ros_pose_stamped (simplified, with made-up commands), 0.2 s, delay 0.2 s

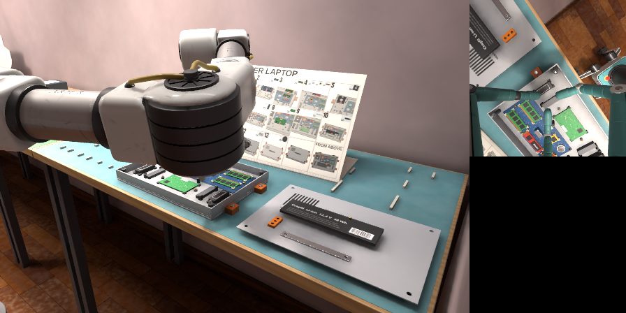R 437 -380 63, 0 -8 -100, -37 93 -8, 32, tips 0 -22 167, 20 11 167, -20 11 167. Base. Camera -113 -816 418, 76 52 -39, 56 -83 -1
pose: {position: {x: 0.4368, y: -0.3797, z: 0.0626}, orientation: {x: 0.187, y: -0.981, z: 0.040, w: 0.010}}
gripper: {position: 0.0323}
thumb: {thumb_x: 0.0000, thumb_y: -0.0223, thumb_z: 0.1667}
index: {index_x: 0.0197, index_y: 0.0114, index_z: 0.1671}
middle: {middle_x: -0.0195, middle_y: 0.0114, middle_z: 0.1671}
base: {forward: 0.0000, left: 0.0000, turn_left: 0.000}

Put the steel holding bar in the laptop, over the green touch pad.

pose: {position: {x: 0.4181, y: -0.4931, z: 0.0625}, orientation: {x: 0.442, y: -0.897, z: 0.020, w: 0.012}}
gripper: {position: 0.0261}
thumb: {thumb_x: 0.0000, thumb_y: -0.0197, thumb_z: 0.1667}
index: {index_x: 0.0161, index_y: 0.0095, index_z: 0.1666}
middle: {middle_x: -0.0161, middle_y: 0.0094, middle_z: 0.1666}
base: {forward: -0.0001, left: -0.0001, turn_left: 0.000}
